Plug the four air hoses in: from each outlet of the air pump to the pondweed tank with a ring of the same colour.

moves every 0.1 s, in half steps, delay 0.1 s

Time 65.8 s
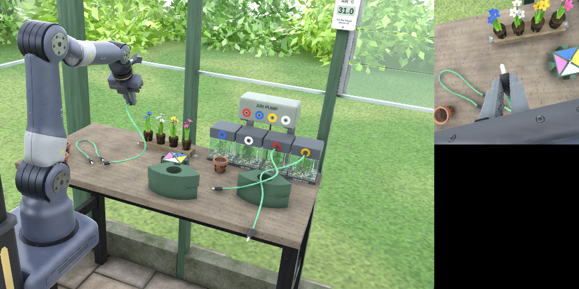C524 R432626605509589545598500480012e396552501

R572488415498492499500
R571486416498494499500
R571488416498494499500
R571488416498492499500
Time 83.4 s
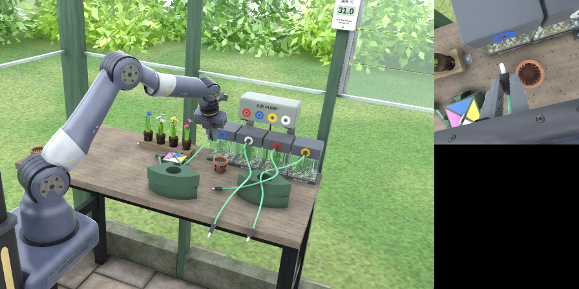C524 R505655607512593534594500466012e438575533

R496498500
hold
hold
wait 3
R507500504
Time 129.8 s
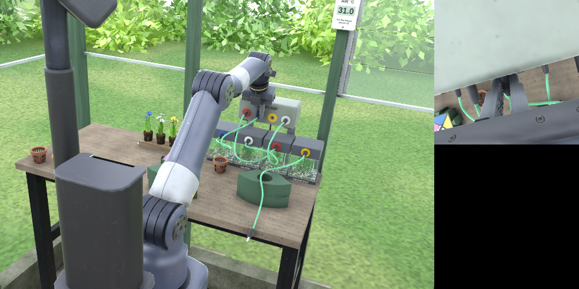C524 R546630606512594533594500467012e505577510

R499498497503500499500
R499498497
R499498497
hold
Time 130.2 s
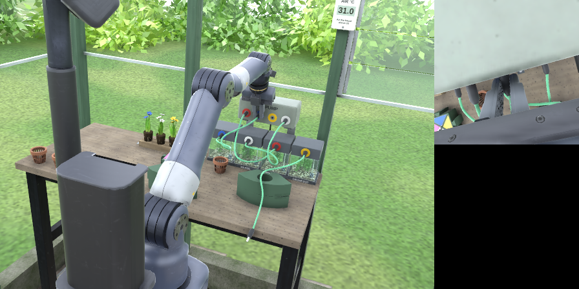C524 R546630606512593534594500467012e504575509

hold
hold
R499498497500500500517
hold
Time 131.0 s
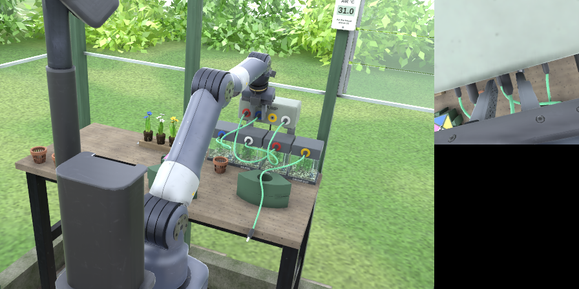C524 R546630606512593534594500466029e504575509

R496468479500506500500
R496464463499522502500
R495470449496538502500
R495482444496550502500
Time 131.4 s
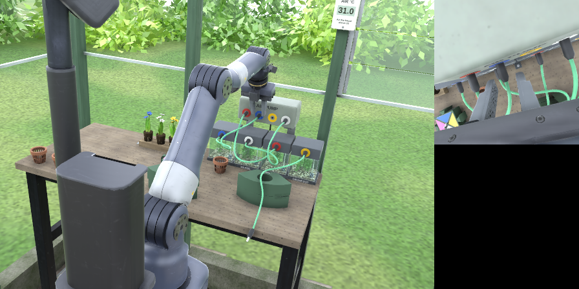C524 R545623599516594531588500453029e501570503

R496494442496554502500
R499502442496554502500
R499504442496556502500
R498508439497556505500
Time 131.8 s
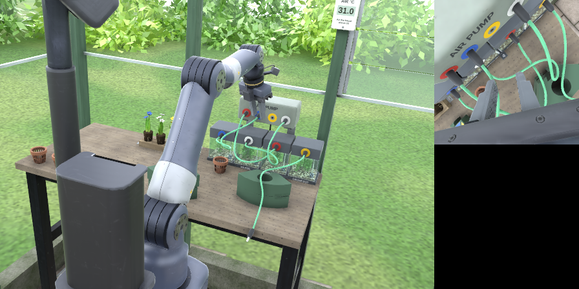C524 R545623587525595519561500421029e497565497

R496510438497554505500
R498514435497554505500
R499518433497556505500
R500524431499556506500
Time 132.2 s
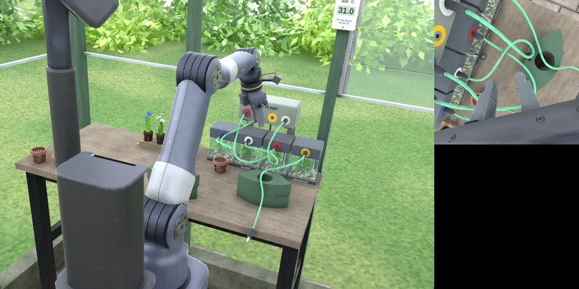C524 R544626573527596507525500403029e495562491

R500526428499556506500
R501528427499556506500
R500530428500554507500
R499532430502554508500
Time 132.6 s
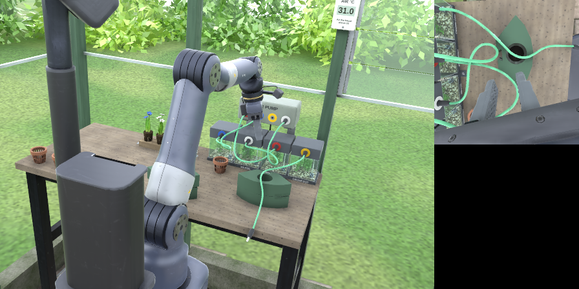C524 R544633558523597496483500401029e495559485

R499532433502554508500
R498534435504554509500
R497536436504554509500
R497536436506556510500
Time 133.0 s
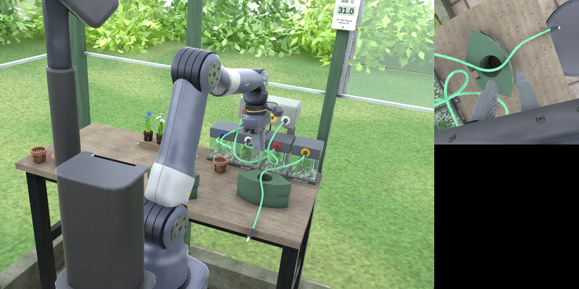C524 R544640544514599491445500416029e494557479

R498534439507554508500
R500534440509554508500
R500536440509554508500
R502536441509552508500
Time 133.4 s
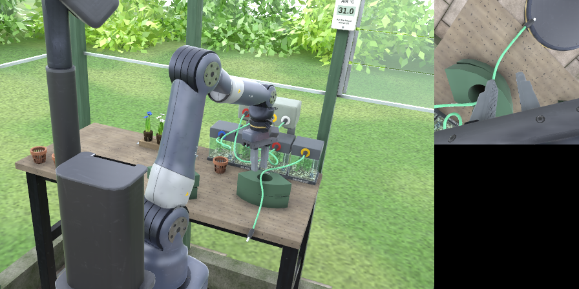C524 R544648530504600493416500445029e494555473

R500536444510552506500
R500536444511554504500
R501536443512554503500
R502536444513552501500
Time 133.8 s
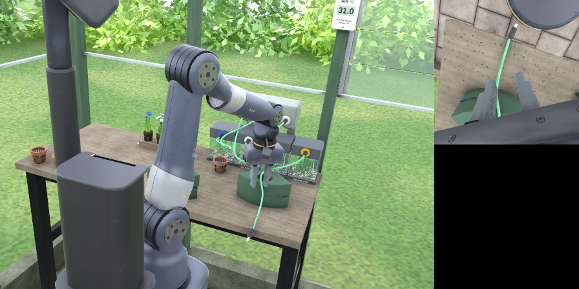C524 R544656518500600501402500483029e492554466

R504536445513552501500
R505532447512550500500
R505530452510546499500
R503522463507534500500
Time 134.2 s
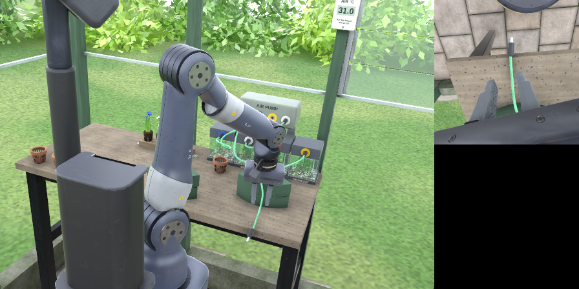C524 R545664507502599510402500520029e490553461

R501514478504522498500
R500506488501510498500
hold
hold
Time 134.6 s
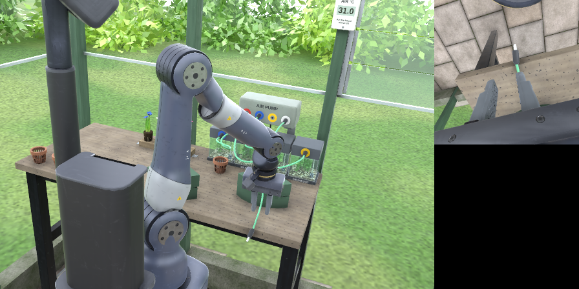C524 R545665504504599512405500530029e489553460

R500500500500500500500
R500504500
R494518503503500499500
R487534506505500499500
R482550508508500498500
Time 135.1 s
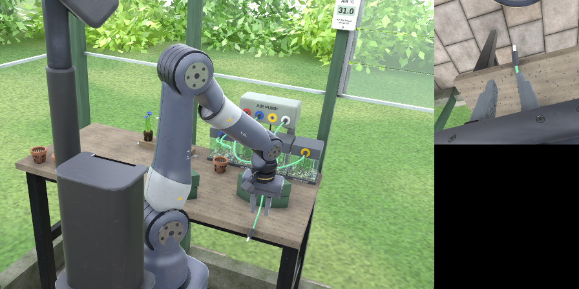C524 R543669505504599514405500530029e491553461

R479560509509500496500
R483558509508500498500
R491552508505500499500
R498546508
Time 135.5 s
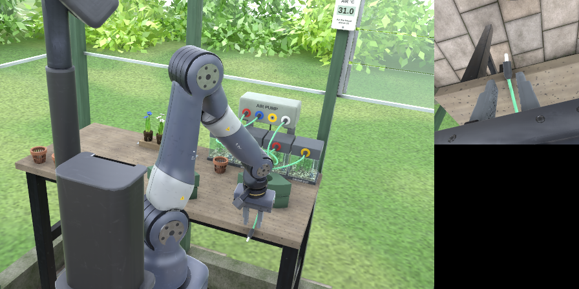C524 R540682507506598519405500530029e497555467

R500540507
R503536506
R501530505
R501518503
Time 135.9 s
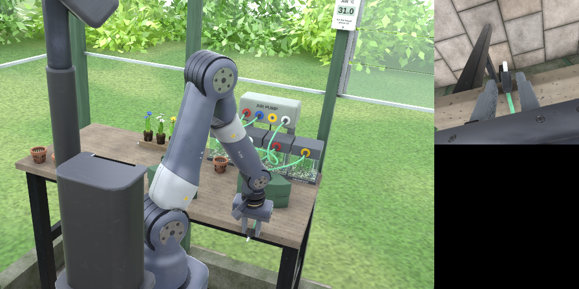C524 R540690508506598519405500530029e505558472

hold
R500498500
hold
R500500500500500500471
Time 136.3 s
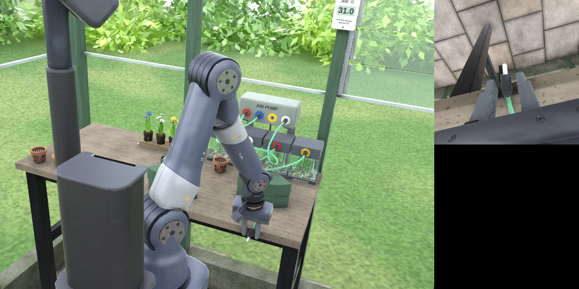C524 R540690508506598520405500530029e505558473

hold
hold
hold
hold
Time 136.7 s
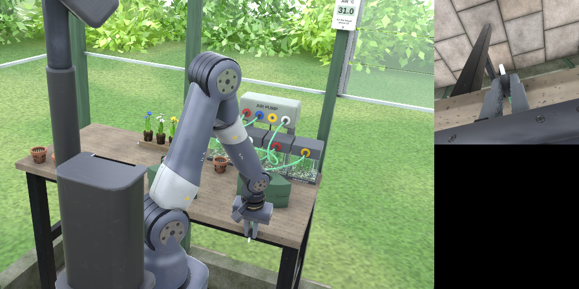C524 R540691508506598520405500530012e505558473

hold
R500496500
R501480498
R504462498497496501500
R513448489486486504500
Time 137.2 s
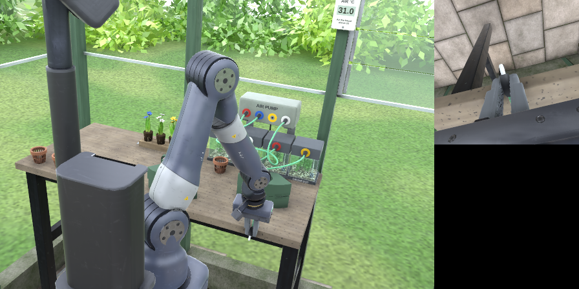C524 R541687508506598519404500529012e502557470

R526440478474474506500
R536442470464468507500
R541450468460464505500
R542456471460462502500
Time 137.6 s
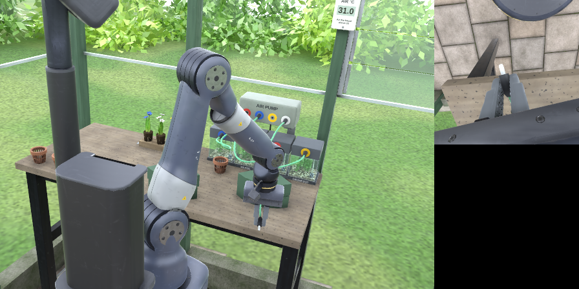C524 R548675503500600496400500507012e500556469

R542456478463458500500
R539460492471456497500
R537464503478452494500
R537466512482450494500
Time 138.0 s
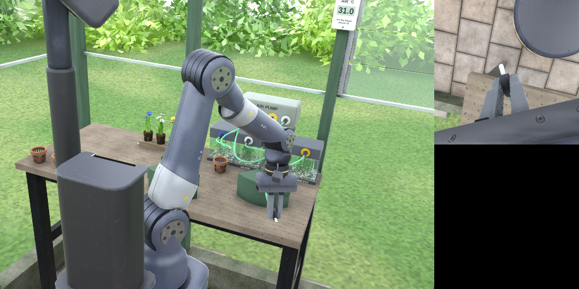C524 R557666500507597475404500474012e501557472

R536468518487448495500
R534472524491446495500
R532472528494446494500
R532474532496446495500
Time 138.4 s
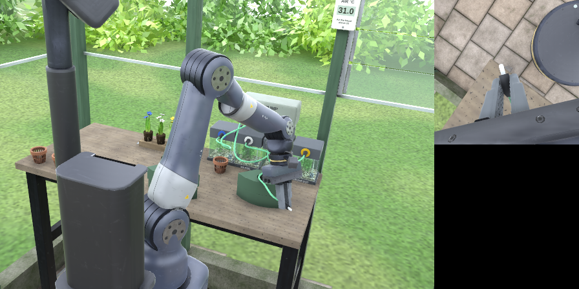C524 R564659506521594473422500438012e500557473

R528476535498446496500
R528478539499446497500
R525478540499446497500
R524478542498446499500
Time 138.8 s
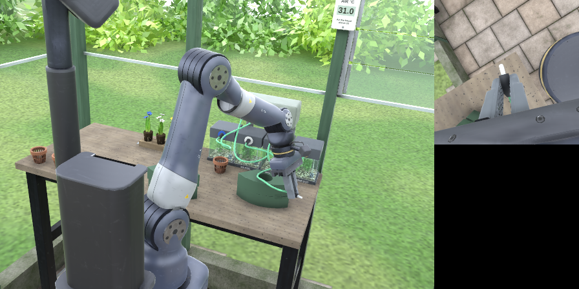C524 R570655514532593483453500412012e499556473

R523478543500446500500
R521478544500446500500
R519476543500446500500
R514474547501444498500
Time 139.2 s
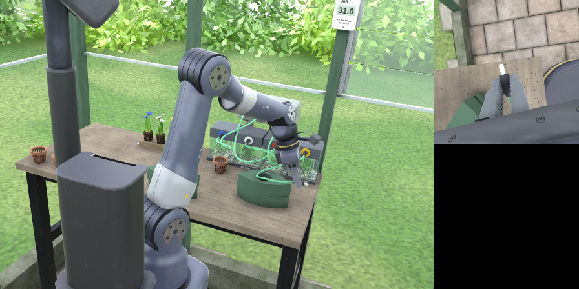C524 R575650524537593497491500400012e500557473

R511472550500444500500
R504466553500446500500
R498462556500446500500
R484454564500446500500
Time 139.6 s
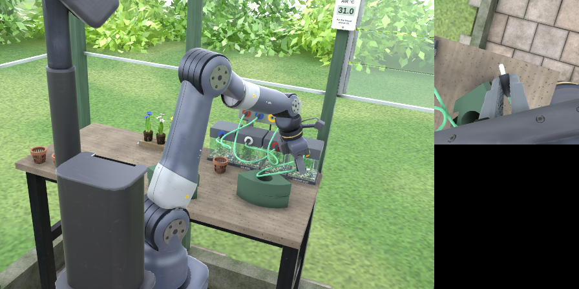C524 R576643535535593512532500405012e500557473

R468446572500448500500
R453440570500460500500
R441440567500470500500
R437446570502472501500
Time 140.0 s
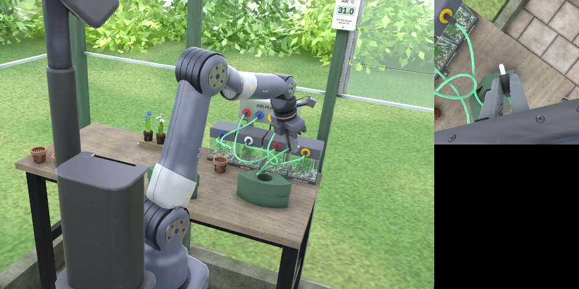C524 R567631551530593521559499420012e497556475

R437452577502470501500
R448466583500464500500
R460480590500458500500
R474498593500452500500
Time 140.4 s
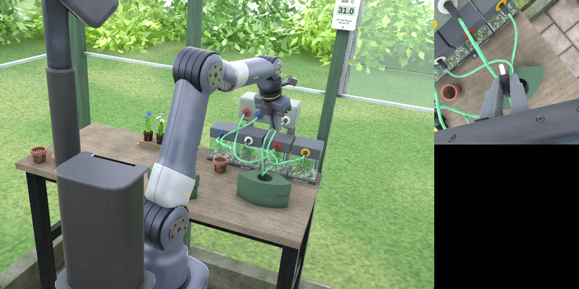C524 R555623569523593529579500438012e497558481

R484512592500450500500
R493522581502460501500
R500526564502472501500
R505524544
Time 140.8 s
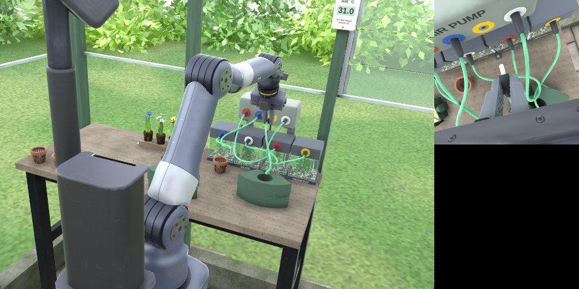C524 R553627587513593534594500465012e503565494

R506522526500494500500
R505512512
hold
R499498497
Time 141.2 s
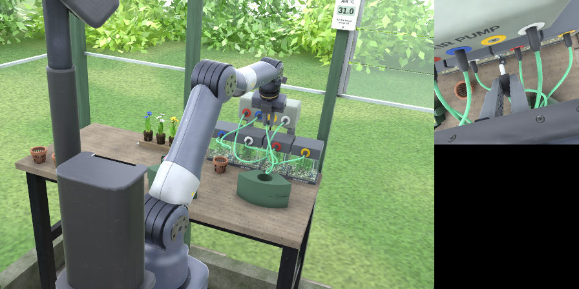C524 R554631591512593534595500467012e505568498

hold
R500498500
R503498506497502501500
R505500512495502501500
R505500519492500502500
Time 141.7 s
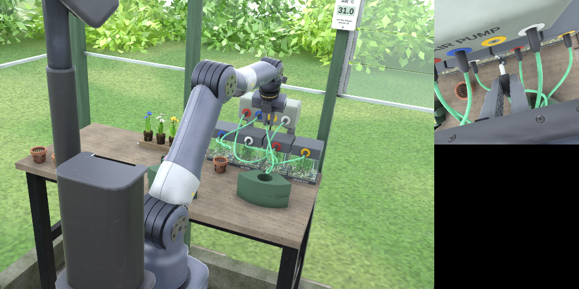C524 R555630592512594533594500467012e506569500

R506500522491500504500
R505500519494502503500
R505500515
R505498512500500500500
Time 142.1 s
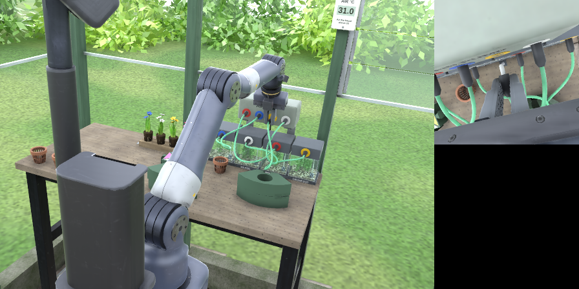C524 R556631597510596528594500466012e509575506

R506498510
R506498510
R504498509
hold
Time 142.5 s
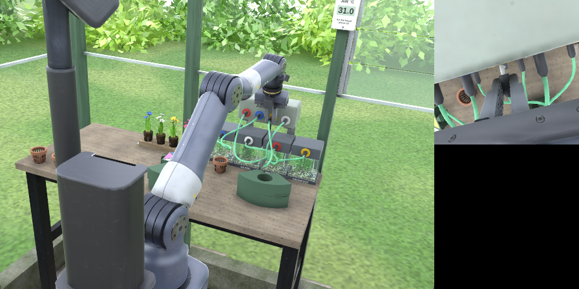C524 R557631599510596527594500466012e510578509

hold
R500498500
R499498495
R498496492
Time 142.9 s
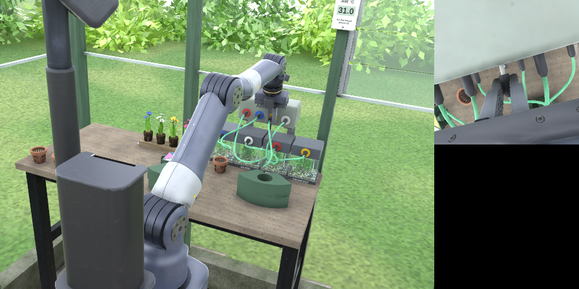C524 R557631599510596527594500466012e510577508

R498494492
R501496498
R501498505
R502498508
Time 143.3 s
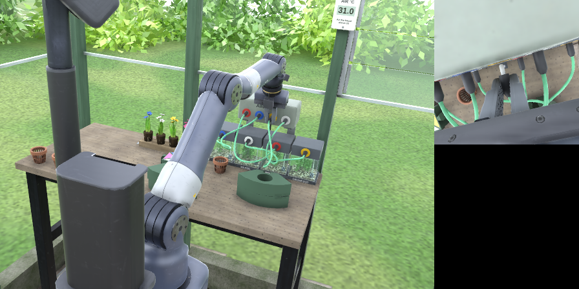C524 R557630598510596528594500466012e510577508

R503496506
R503498506
R501500503
hold
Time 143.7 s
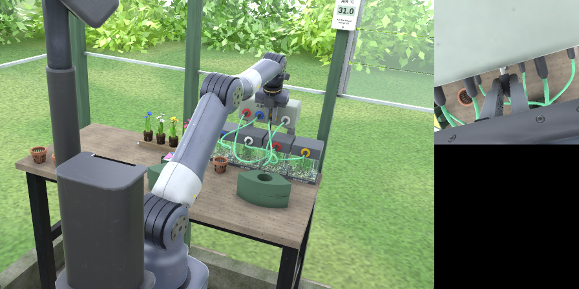C524 R557630599510596527594500466012e510578509

hold
R504500509
R506500517503500499500
R509498521
R510498527505500499500
R513498533
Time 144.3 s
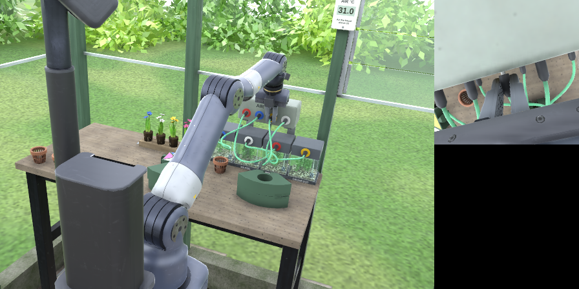C524 R557630600509596527594500466013e511581512

R515498538
R515498538
R502504504500500500500 B500500500
hold
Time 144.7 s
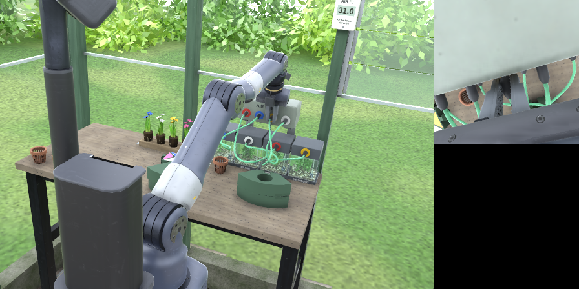C524 R558630601508596525594501466013e512583513

hold
hold
hold
R500504500503500499500
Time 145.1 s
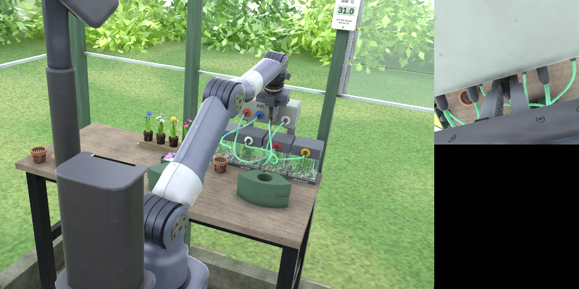C524 R558630601508596525594501466012e512583513

R499504497505500496500
hold
hold
hold
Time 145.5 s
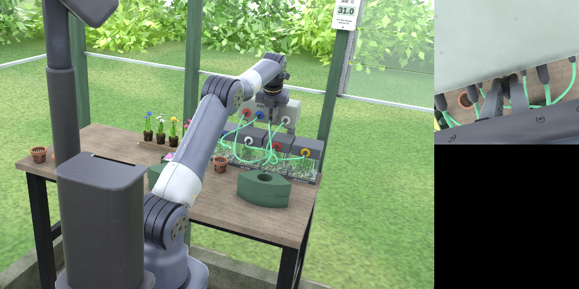C524 R558630601510595528594500466012e511580511

R499504495499498502510
R499504495499498502509
hold
hold
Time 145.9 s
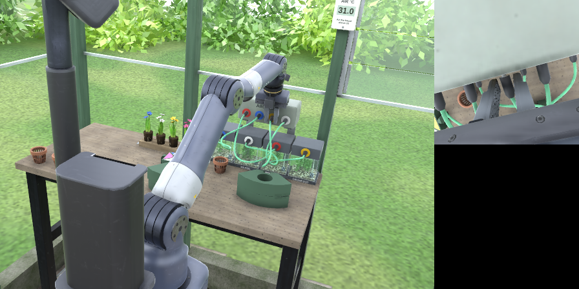C524 R558631601510596528594500467021e511580510

R499496495
R495496485
R492494477501500498500
R492494474503500499500
R492496477
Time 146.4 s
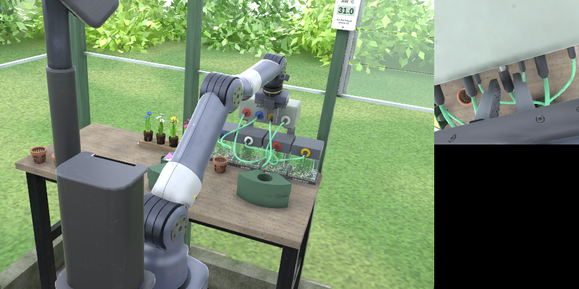C524 R556630598510595528594500467021e509576506

R494496478503500499500
R494496483
hold
hold
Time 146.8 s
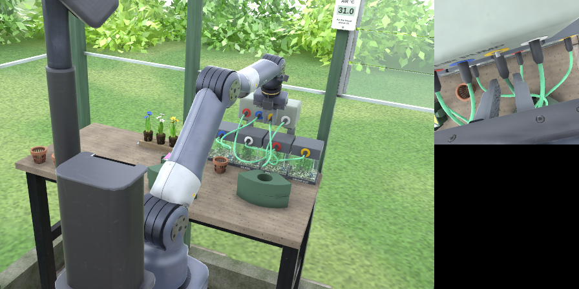C524 R555630594510595530594500467021e507572503

hold
hold
R499498497500500500479
hold
hold
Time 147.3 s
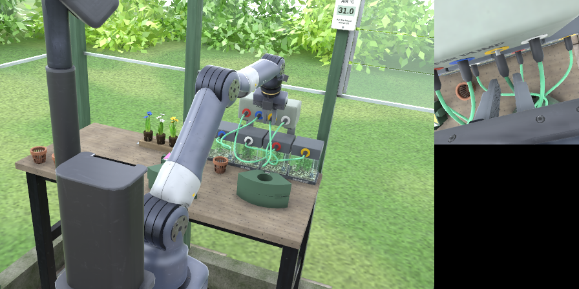C524 R555630594510595529594500467013e507572503

hold
hold
hold
R500500500
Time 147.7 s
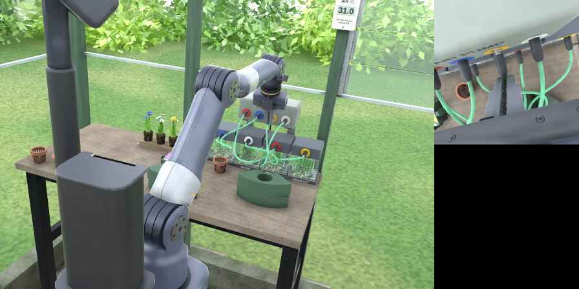C524 R555630594510595529594500467005e507572503

R501498505
R505498512
R506498517
R509498521
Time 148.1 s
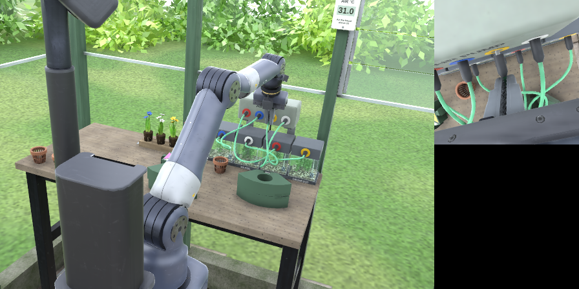C524 R555630594509596527594500467005e508574505

R510496527
R512496532
R512498535
R511500534
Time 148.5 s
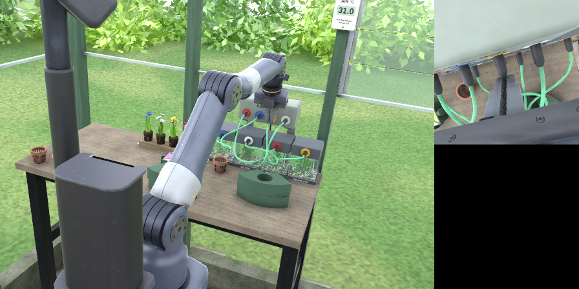C524 R556630596509596525594500467005e510577508

R512500535
hold
hold
R508502526
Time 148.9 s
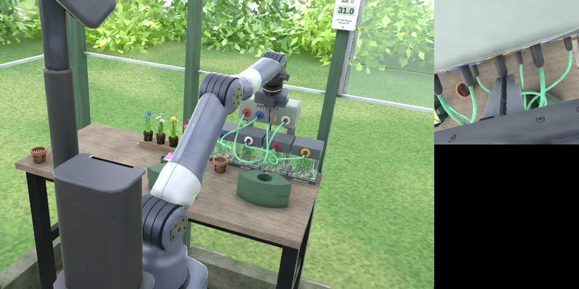C524 R556629596508597524594500467005e510578509

R504502516
R502502508
R500500500
R500500500
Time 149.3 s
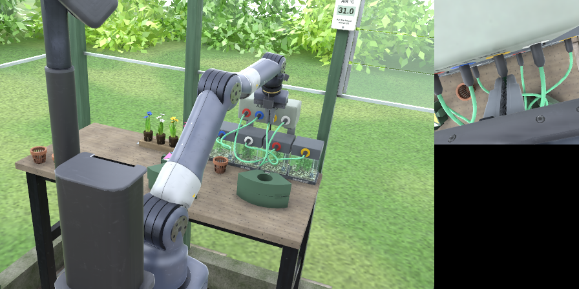C524 R556630596510595529594500467005e508574505

hold
hold
hold
R500500500500500500525
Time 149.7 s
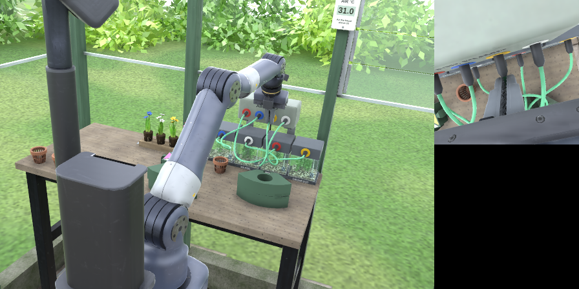C524 R556630596510595529594500467005e508574505

hold
hold
hold
hold
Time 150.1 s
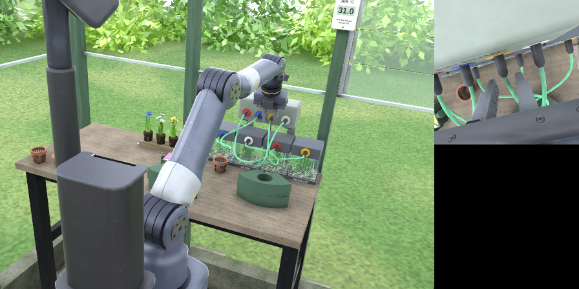C524 R556630596510595529594500467030e508574505

hold
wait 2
R497482494
R495464485
R492446474
